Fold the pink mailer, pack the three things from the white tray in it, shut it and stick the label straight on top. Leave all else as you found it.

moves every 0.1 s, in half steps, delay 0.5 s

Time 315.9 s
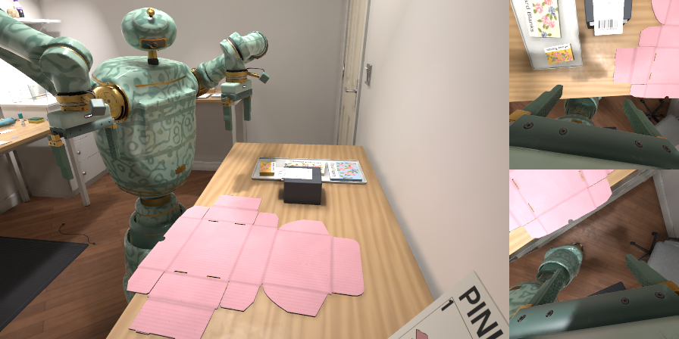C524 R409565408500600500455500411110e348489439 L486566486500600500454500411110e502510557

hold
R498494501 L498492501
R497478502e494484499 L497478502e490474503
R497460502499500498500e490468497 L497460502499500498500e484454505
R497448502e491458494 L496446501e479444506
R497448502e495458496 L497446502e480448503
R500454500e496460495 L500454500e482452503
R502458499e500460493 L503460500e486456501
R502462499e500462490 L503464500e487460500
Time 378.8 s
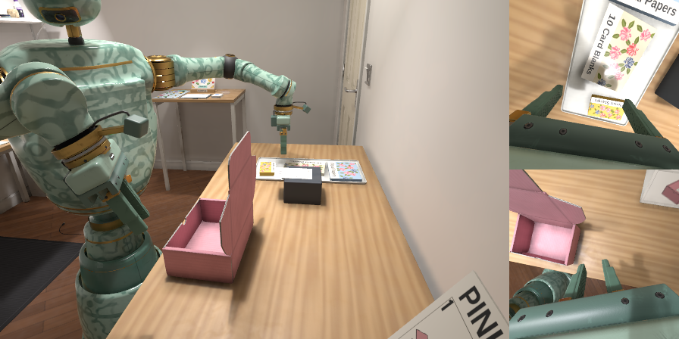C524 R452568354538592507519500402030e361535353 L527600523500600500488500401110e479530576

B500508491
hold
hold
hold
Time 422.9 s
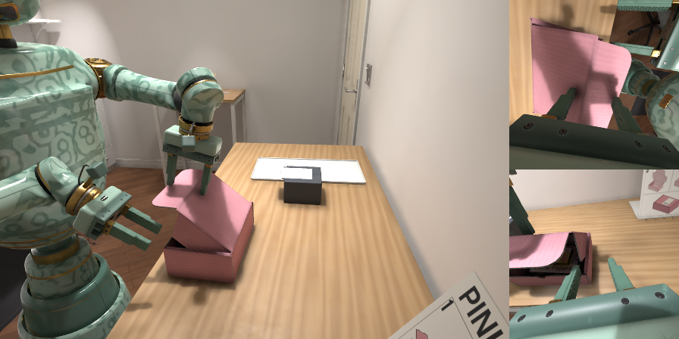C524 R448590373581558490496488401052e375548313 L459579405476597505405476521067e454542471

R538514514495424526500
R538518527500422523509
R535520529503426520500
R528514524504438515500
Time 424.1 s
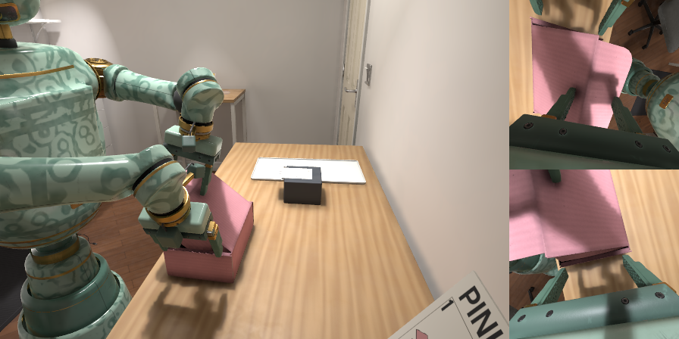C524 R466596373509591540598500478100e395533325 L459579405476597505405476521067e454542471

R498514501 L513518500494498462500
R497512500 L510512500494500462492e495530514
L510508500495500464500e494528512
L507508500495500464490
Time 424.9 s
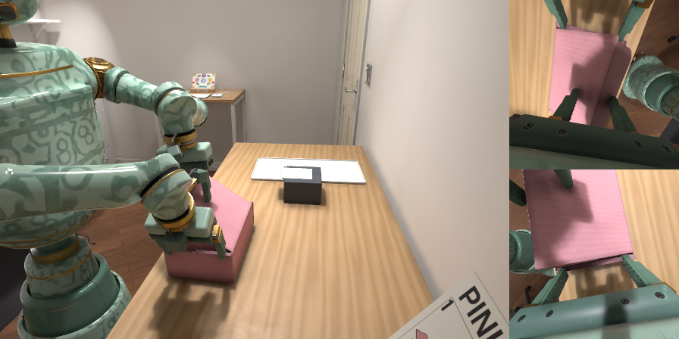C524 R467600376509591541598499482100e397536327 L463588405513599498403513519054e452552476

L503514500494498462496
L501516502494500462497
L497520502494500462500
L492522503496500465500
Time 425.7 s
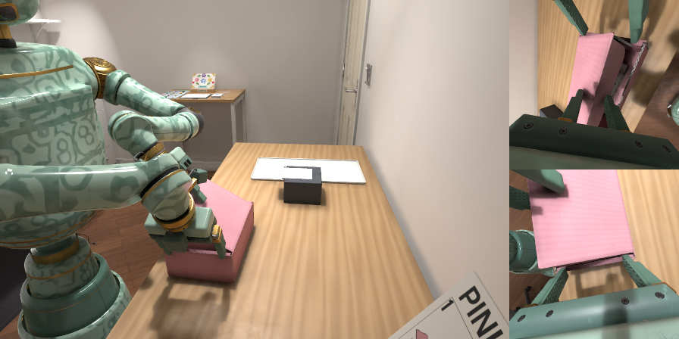C524 R467600376509591541598499481100e397536327 L463591405561578488423562514039e450562480

L500502500504500515500
L497504500506502528503
L497504500507502535500
L496504498507502535500
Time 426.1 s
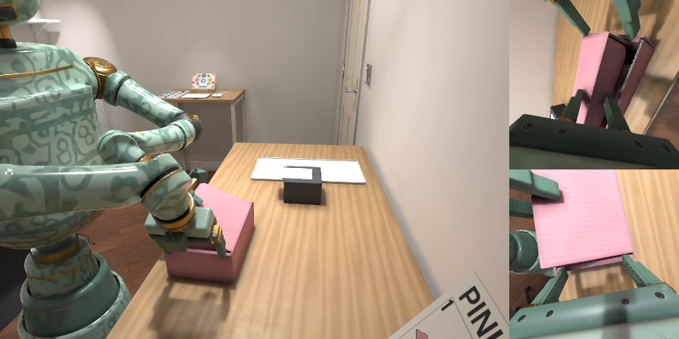C524 R467600376509591541598499481100e397536327 L462594405573567486435575513040e448565480

L496504498507502535500
L493504498507504535515
L487508500507502535500
L481514502504500532503
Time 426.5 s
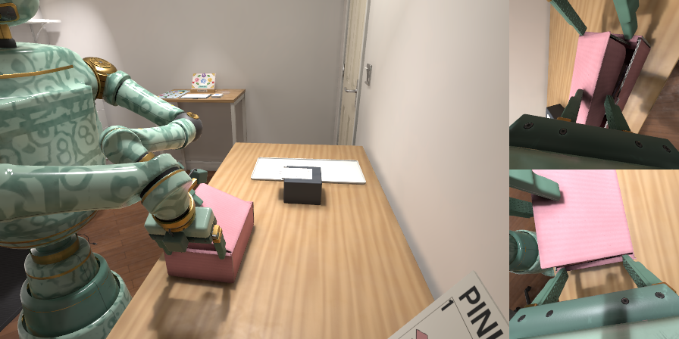C524 R467600376509591541598499481100e397536327 L461594405566574487428568515043e448564480

L482526503503500520500
L485536504502500509500e487528502
L492536503
L496530501
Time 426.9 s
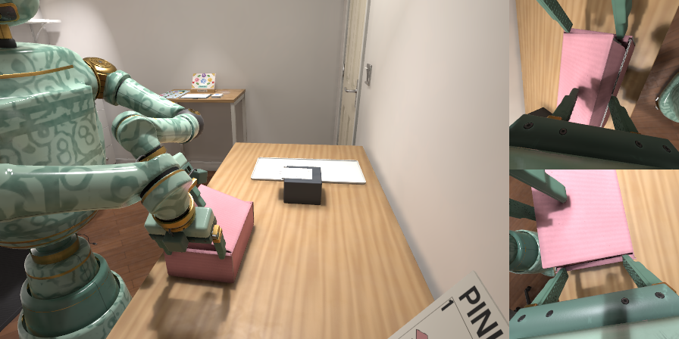C524 R467600376509591541598499481100e397536327 L460595405546588490414547519059e449562480

L498526501
L498522501
L500514500
hold
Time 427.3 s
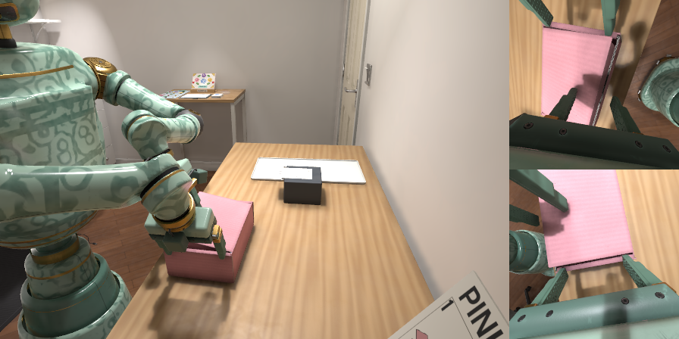C524 R467600376509591541598499481100e397536327 L457599406532594493408533521062e449563480

hold
R495486494500504503500 L496458515499500498493
R494464489500506503473 L499414536498500491489
R510456490498506501500 L528420564496500485500
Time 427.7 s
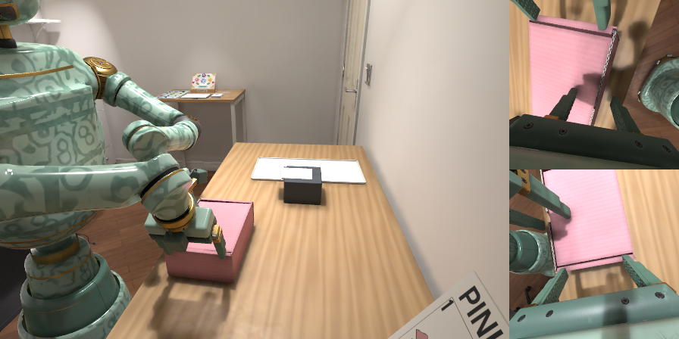C524 R467600376509591541598499481100e397536327 L456604406533594493408534520062e447567480

R522470493498502501460 L558462586497498482496e511492587
R535480496500500500460 L579488598497498480500e496518604
R536482495500500500460 L583494600497498480496e487518605
R532482493500500500460 L579492598497498480500e481512607
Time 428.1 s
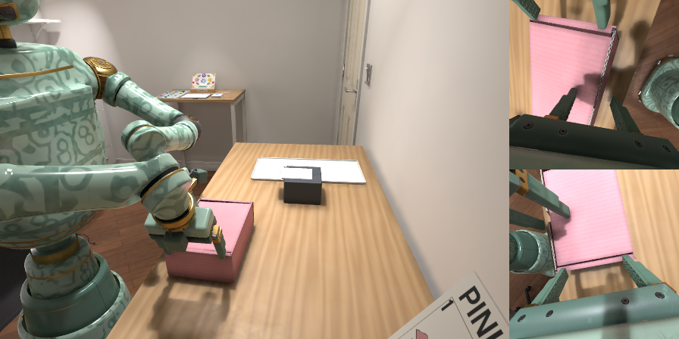C524 R467600375508591540598500481100e397536327 L456602407534594492408535520060e448566481

R529484495499500498461 L578490599497498480495
R520490497 L579490598496498478500
R510496497 L582492598497498477496
L578490596496498478500
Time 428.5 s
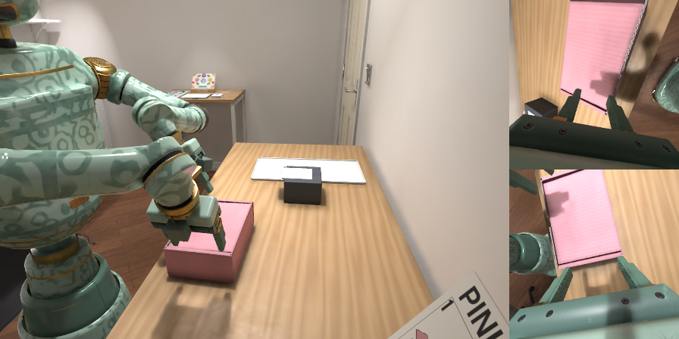C524 R471593374509591540598500478067e399533328 L466591423545589490413546519047e451562497

L577490598496498478496
L574490594497498480500
L566492583498498481500
L545494556498500487500
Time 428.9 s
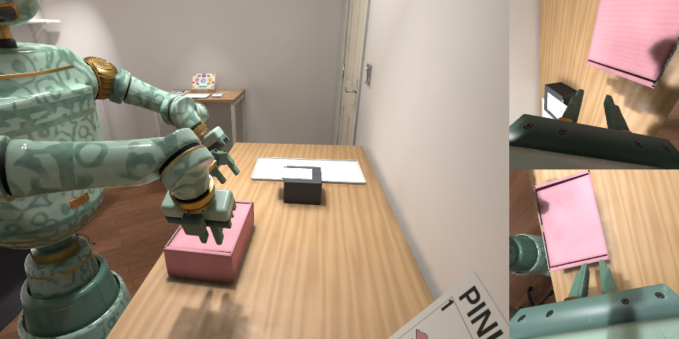C524 R477590372509591540598500478019e403532333 L483590443557581488421559516038e447563520

L521496527
L506498508
hold
hold
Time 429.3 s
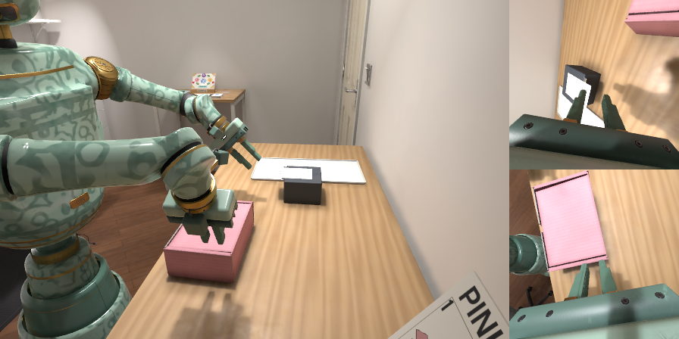C524 R478590372509591540598500478019e403532333 L500588463569571487430570513030e439559538

hold
hold
hold
L499500498
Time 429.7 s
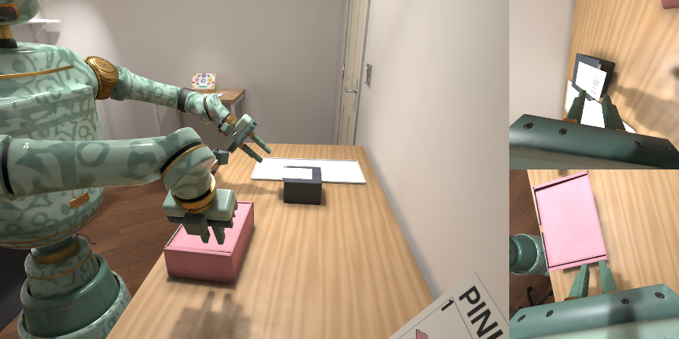C524 R478590372509591540598500478019e403532333 L506588471573567486434574513030e436556544

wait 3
L500514500498498484500
L502528499496498468500
L500534500494500462500
L499532498493500460497
L500532500493500460500
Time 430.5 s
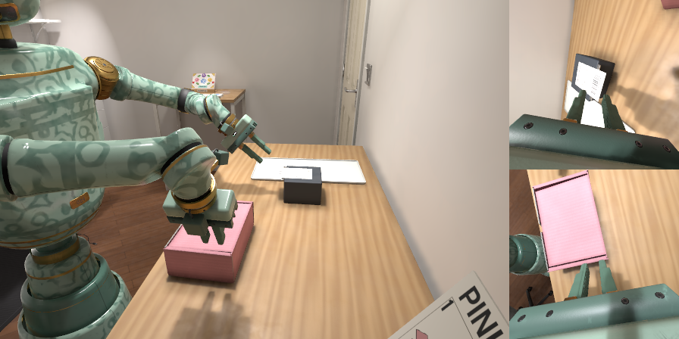C524 R478590372509591540598500478019e403532333 L506588470573567486434574512030e436556544

L503530498494500462497
L516522495497500470500
L532514493497500477500
L538504494
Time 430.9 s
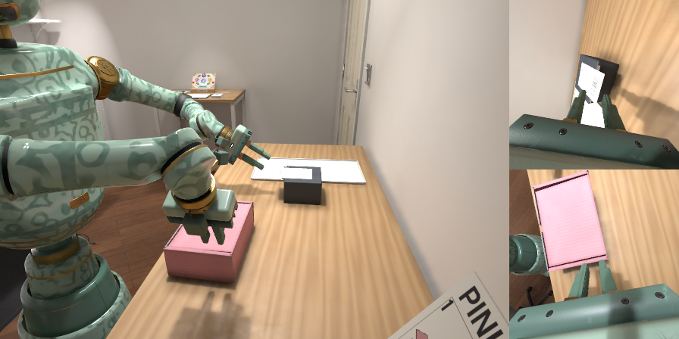C524 R478590372509591540598500478019e403532333 L507593470585550485451587509030e432561545

L532500496499500496476
L519494498
L507494500e509492498
L507498500
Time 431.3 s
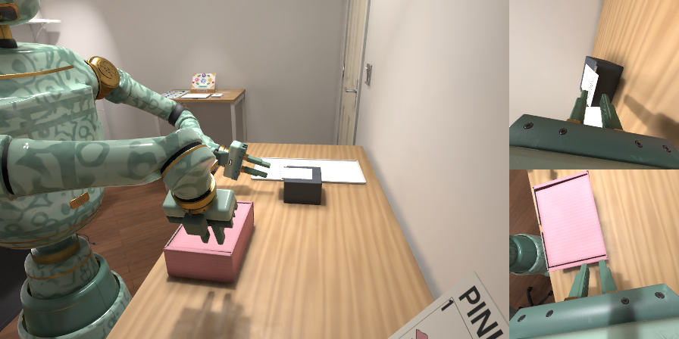C524 R478590372509591540598500478019e403532333 L509599469595528483473596505024e427569544

hold
hold
L501486502
L494468502
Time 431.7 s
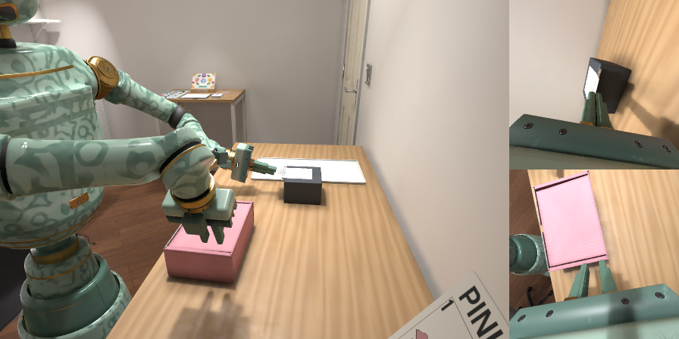C524 R477590372509591540598499478019e403532333 L514599469596524483477597504000e428571541

R500498500 L482452503
L466442505
L449430509
L438426504
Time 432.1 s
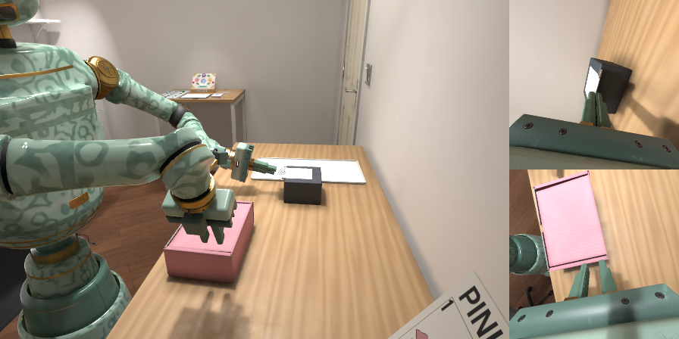C524 R477590372509591540598500478019e403532333 L514599469596524483477597504000e429570541

L434446472
L435474434e513538458
L438492409
L438498402500502500500
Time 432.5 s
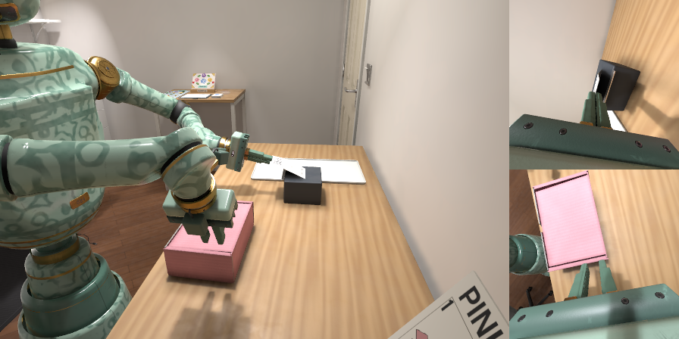C524 R478590372509591540598500478019e403532333 L509588469596524483476597504000e429567544

L436500403
L436498403
L436500403e495558394
L439500403500502500500e490546394
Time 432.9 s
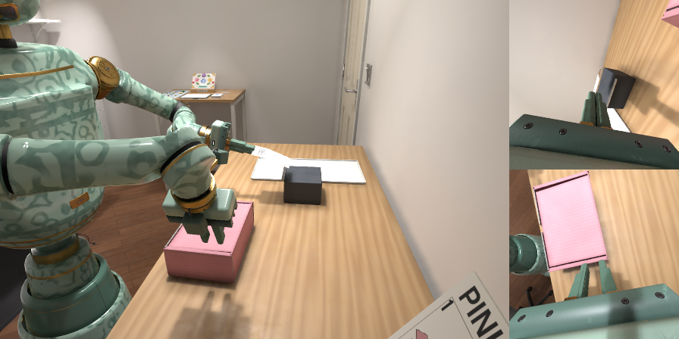C524 R478590372509591540598500478019e403532333 L496579461596524483476597504000e428568544

L439498403e485540394
L437500404e478534391
L437500404500502500500
L441502402
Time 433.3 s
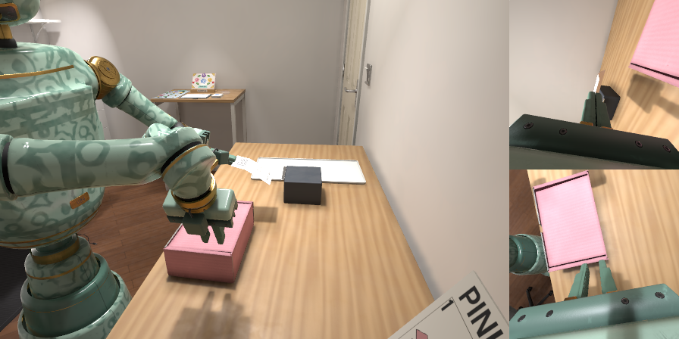C524 R478590372509591540598500478019e403532333 L483579441595525482476597505000e429583523

L456514405
L472526413
L486522442e496494455
L495512474
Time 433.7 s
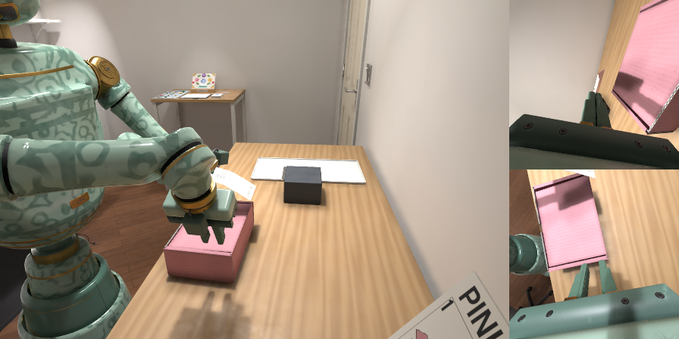C524 R478590372509591540598500478019e403532333 L470579421595525482476597505000e426592501

L500504493
hold
hold
hold
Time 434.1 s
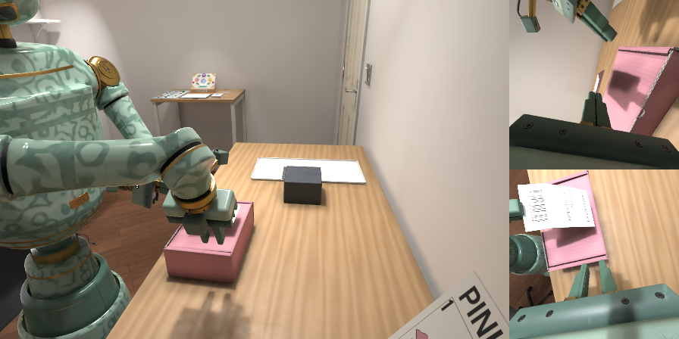C524 R478590372509591540598500478019e403532333 L461582402595524481476597505000e420594481

hold
hold
L501500502
L502500503
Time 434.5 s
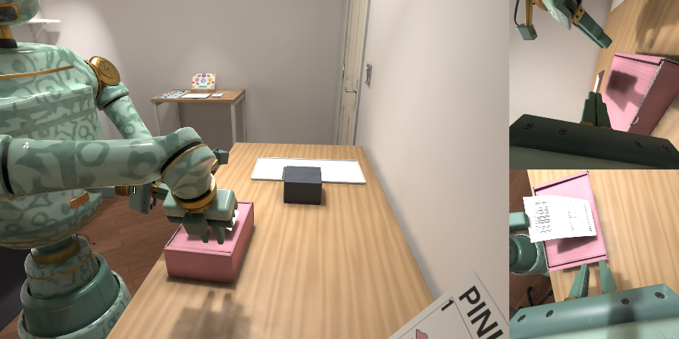C524 R478590372509591540598500478019e403532333 L461583400595524481476597505000e420593478

hold
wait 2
L496510501
L494522502
L494528502
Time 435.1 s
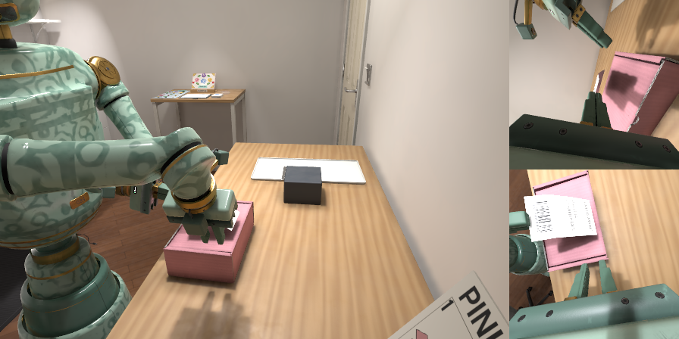C524 R478590372509591540598500478019e403532333 L462583400595524481476597505000e420593479

R499500506498500501500 L496528501
R501504527485500504500 L493528500
R501510554469498506500 L490528503
R500512570462498506500e545466569 L489526506
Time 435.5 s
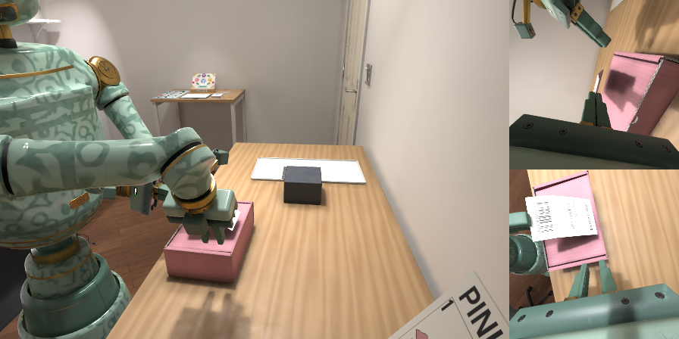C524 R478590372509591540598500478019e403532333 L461585400595525481476597505000e420594479

R502512572463498508500e545468582 L488526504
R501514564474498505500 L491526502
R502520559485498504500 L493526500
R503524550 L496516501
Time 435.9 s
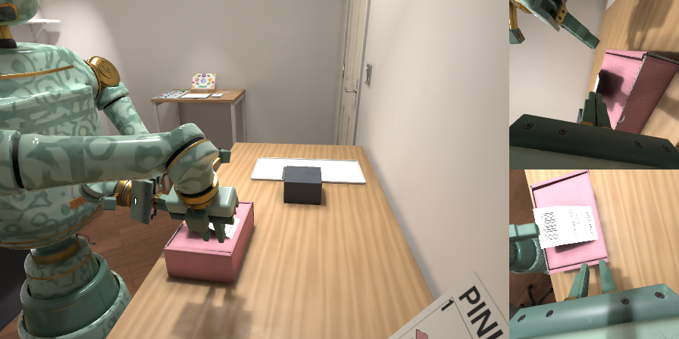C524 R478591376507594533598500478019e404531335 L460591400595524481476597505000e419595481

R503526543
R499526526
R498524511
R500514500
